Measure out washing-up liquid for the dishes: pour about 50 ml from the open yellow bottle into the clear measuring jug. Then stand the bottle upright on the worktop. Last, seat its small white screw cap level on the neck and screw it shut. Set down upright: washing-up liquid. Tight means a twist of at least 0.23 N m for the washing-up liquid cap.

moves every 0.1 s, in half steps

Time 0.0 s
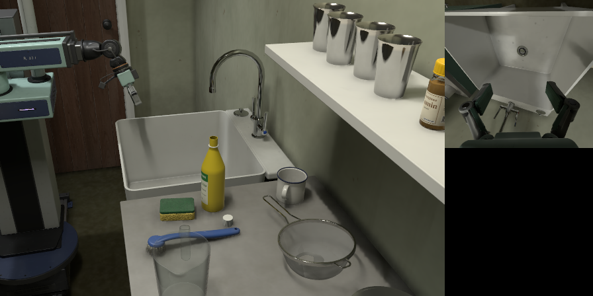C529 R425675650540589480476532592096e377625659

hold
B503500500
B510500500
B521500500
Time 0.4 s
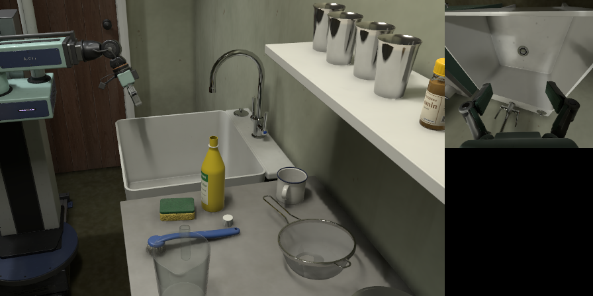C529 R425675648541589480476532592096e377625657

B532500500
B542500500
B550500501
B557500501
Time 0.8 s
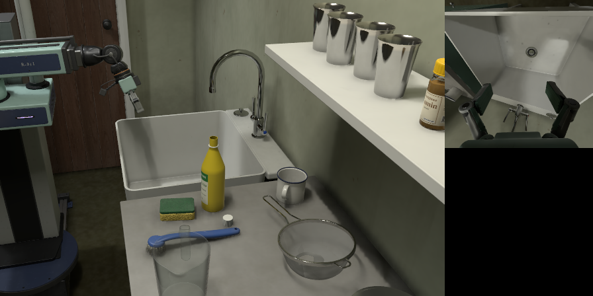C529 R430675630541589480476532592096e382625641

B562500501
B566500500
B568500500
B569499500
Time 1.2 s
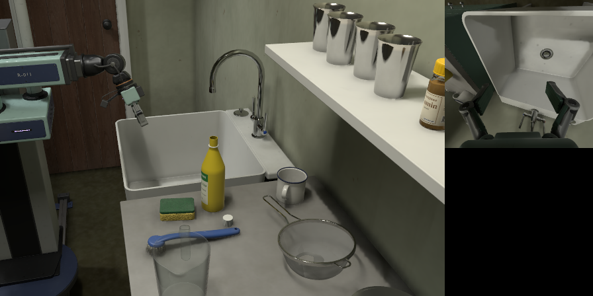C529 R438675603540589480476532592096e389625615

B568499501
B565500501
B561500500
B555500500
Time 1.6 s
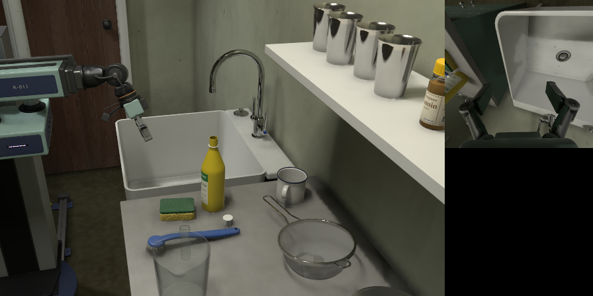C529 R445675576541589480476532592096e396625588

B547500500
B538500501
B529500501
B519500500
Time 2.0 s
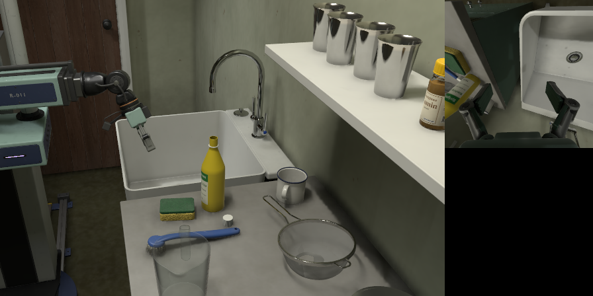C529 R449675562541589480475531592096e400625571

hold
hold
hold
hold
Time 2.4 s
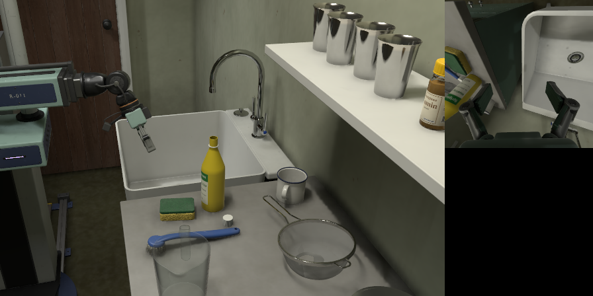C529 R449675561541589480475532592096e401625570

hold
hold
R505500493493490502500
R508498484484480503500
R514498473475468506500
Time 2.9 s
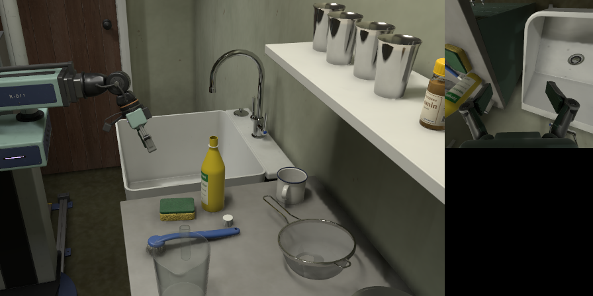C529 R449675560541589479471535589096e401626569

R519496466468460507500
R523496461462452510500
R523496460459448508500
R524496458459446508500
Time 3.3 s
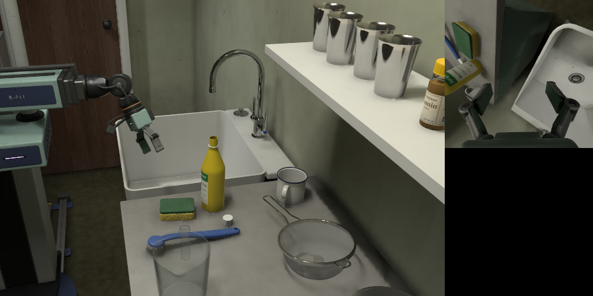C529 R453674554543586472448549570096e403627568

R524496458457446508500
R525494456456446509500
R524496458456446509500
R524496458458446510500
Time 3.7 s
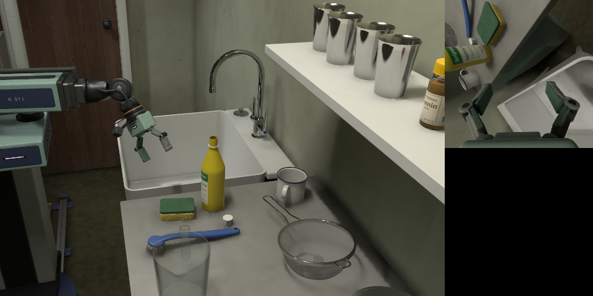C529 R458673546550579465426560530096e404629564

R524496458458448510500
R524494458459448508500
R524494458457446508500
R524494458457446508500
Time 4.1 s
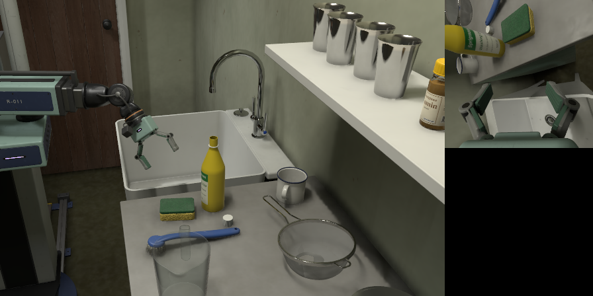C529 R461673539557574463420559496096e404631560

R524496458456446509500
R523496460456446509500
R523496460458446510500
R523494460458446510500
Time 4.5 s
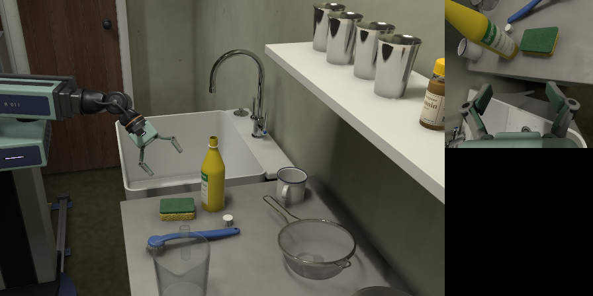C529 R465672532564568465425549456096e404633554

R524496458459446508500
R524496458457446508500
R523496460457446508500
R523496461459450508500
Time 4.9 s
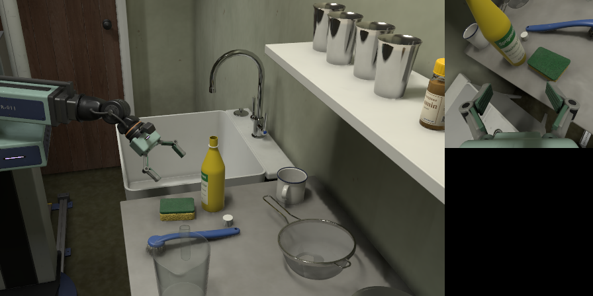C529 R470671525572563470442530424096e404634546

R522496463461452509500
R521496467465456508500
R517496470470462506500
R513496475475468506500
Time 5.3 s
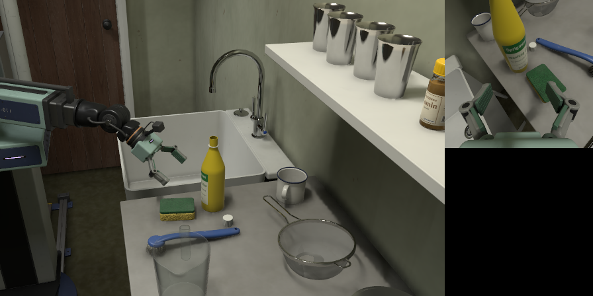C529 R473670519576561477464510407096e406635538

R511498481479474505500
R507500488486482503500
R504500495
hold
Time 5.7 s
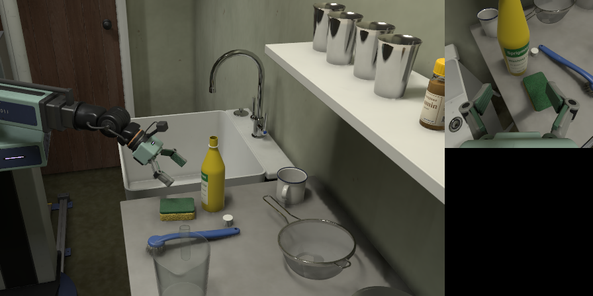C529 R475670517577560481475500403096e407635534

hold
hold
R527506497
R554512492498500499500
R586518487
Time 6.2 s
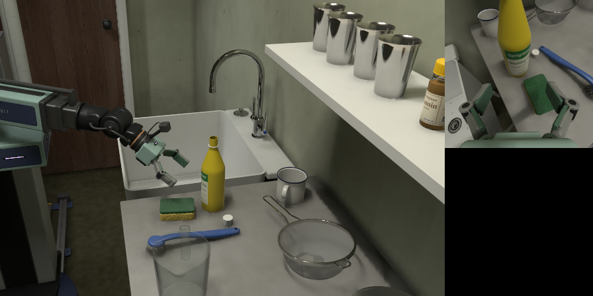C529 R478671516577560480475500403096e410636534

R597516485
R596510482
R588506481
R570502483
